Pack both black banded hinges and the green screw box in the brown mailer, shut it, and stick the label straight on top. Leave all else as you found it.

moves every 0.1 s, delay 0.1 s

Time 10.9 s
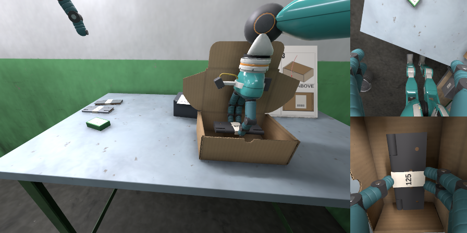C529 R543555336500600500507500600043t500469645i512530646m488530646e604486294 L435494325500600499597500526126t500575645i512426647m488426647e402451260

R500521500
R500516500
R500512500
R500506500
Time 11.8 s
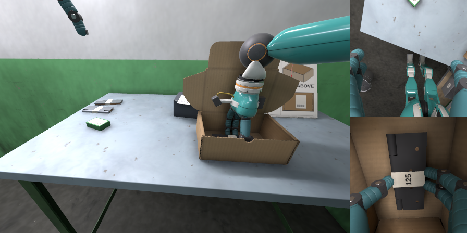C529 R543564336500600500508500600043t500469645i512530646m488530646e603490293 L435494325500600499597500526126t500575645i512426647m488426647e402451260

R500500500t500515496i500487497m500488497
Rt500499500i500499500m500499500
Rt500499500i500501500m500501500
Rt500498500i500503500m500503500
Rt500498500i500504500m500504500
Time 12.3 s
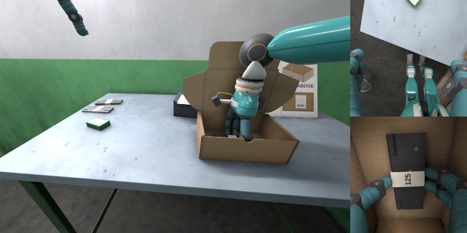C529 R543564336500600500508500600048t500466645i512532646m488532646e603490294 L435494325500600499597500526126t500575645i512426647m488426647e402451260

Rt500498500
Ri500503500m500503500
hold
R500494500i500502500m500502500 L499501503500493499500
R500485500 L496504508499480498500
R500476500e503485502 L494507512498471497500
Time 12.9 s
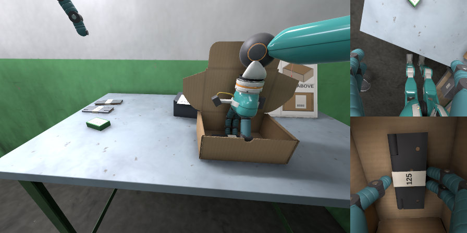C529 R543562336500600500508500600053t500465645i512535646m488535646e604489294 L435495326501600499594499534126t500575645i512426647m488426647e403452261

R500471500 L494508513498469497500
R500468499 L494508512498469497500
R500466497m500499500 L494508512498469497500
R499467490m500499500 L494507512499469497500
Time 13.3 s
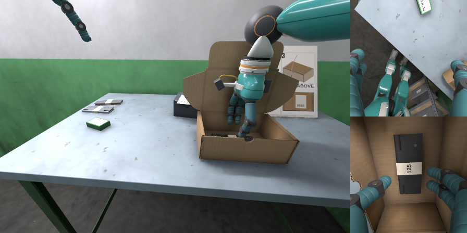C529 R543549336500600500508500600054t500465645i512536646m488535646e606482294 L432498331507600498569497573126t500575645i512426647m488426647e406454263

R498468481t500499500m500500501 L494507512499469497500
R497472471 L494507512498469497500
R495476463m500501500 L494507512498468497500
R495482462t500499501 L494507513499469497500
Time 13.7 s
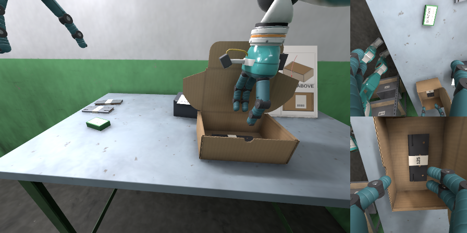C529 R542536326500600501508499600055t500464645i512536646m488536647e610476292 L430501337512599499528497596126t500575645i512426647m488426647e408456265

R495485464 L494507513499469497500
R496489470499499499500 L494507512499469497500
R497492479 L494507511499470497500
R498496487 L495506509499477497500
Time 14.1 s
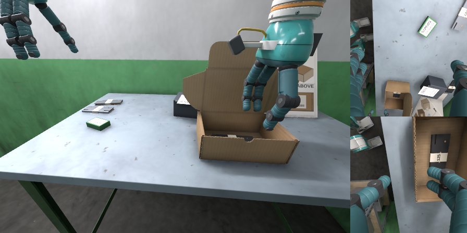C529 R541530313500600501507499600056t500463646i512536646m488536646e612473290 L427504341515599503486499599126t500575645i512426647m488426647e409457266

L498503505499489499500
L500500501500497500500
hold
R500500500
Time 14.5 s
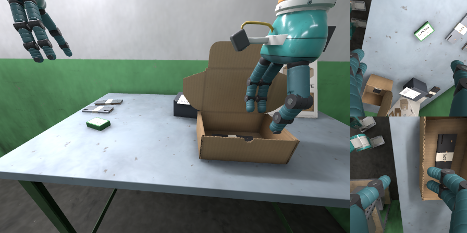C529 R540529309500600500507500600056t500463646i512536646m488536646e612473290 L426505344517598506466500594126t500575645i512426647m488426647e410458266

hold
hold
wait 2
L490504490499496501500t500492500i500508500m500509500
L478509479498491502500t500488500i500512500m500512500
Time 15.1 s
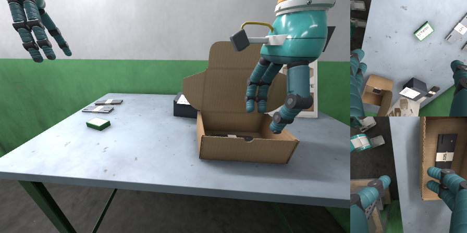C529 R540529309500600500507500600056t500463646i512536646m488536646e612473290 L426505344517598506466500594126t500575645i512426647m488426647e410458266

L467514469498486503500t500489500i500511500m500511500
L461516462498483503500t500492500i500511500m500511500
L458517459497483503500t500493500i500511500m500511500
L458518458496483503500t500494500i500511500m500511500
